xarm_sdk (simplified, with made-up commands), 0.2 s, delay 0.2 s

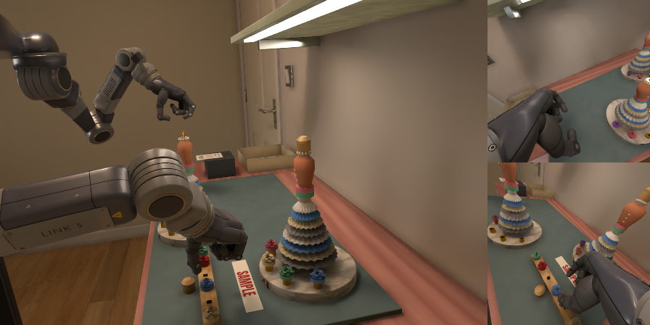R 441 -273 926, -17 27 -95, 83 55 1, 22, tips 15 21 124, 15 73 126, 6 43 74, -10 40 66, -21 39 60. L 409 233 1102, 0 -34 -94, -100 0 0, 22, tips 17 -21 107, 17 -72 108, 6 -44 74, -10 -40 66, -21 -39 60. Base. Camera 422 -805 1245, 16 95 -27, 98 -19 -7
right.set_servo_cartesian([441.0, -273.0, 925.7, 179.3, -18.5, 123.7])
right.set_gripper_position(196)
right.move_thumb(14.8, 20.9, 124.2)
right.move_index(15.4, 72.7, 125.5)
right.move_middle(6.1, 43.4, 74.0)
right.move_ring(-10.0, 39.8, 65.7)
right.move_little(-21.0, 39.2, 59.6)
left.set_servo_cartesian([408.7, 233.3, 1101.7, 180.0, -19.9, -90.1])
left.set_gripper_position(192)
left.move_thumb(16.7, -21.3, 106.7)
left.move_index(16.5, -72.5, 108.0)
left.move_middle(6.4, -43.5, 74.3)
left.move_ring(-9.8, -40.3, 66.2)
left.move_little(-21.4, -38.7, 59.7)
base.move(0.0, 0.0, 0.0)

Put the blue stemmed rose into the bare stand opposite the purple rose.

right.set_servo_cartesian([441.3, -278.0, 914.7, 179.9, -19.9, 122.7])
right.set_gripper_position(199)
right.move_thumb(14.9, 20.3, 124.2)
right.move_index(15.3, 72.8, 125.5)
right.move_middle(6.0, 43.4, 74.1)
right.move_little(-21.0, 38.8, 59.4)
left.set_servo_cartesian([408.5, 233.3, 1101.8, 180.0, -20.0, -90.1])
left.set_gripper_position(194)
left.move_thumb(16.3, -21.5, 106.7)
left.move_index(16.5, -72.8, 108.1)
left.move_middle(6.4, -43.5, 74.4)
left.move_ring(-9.9, -40.4, 66.2)
left.move_little(-21.2, -38.7, 59.7)
base.move(0.0, -0.1, 0.0)
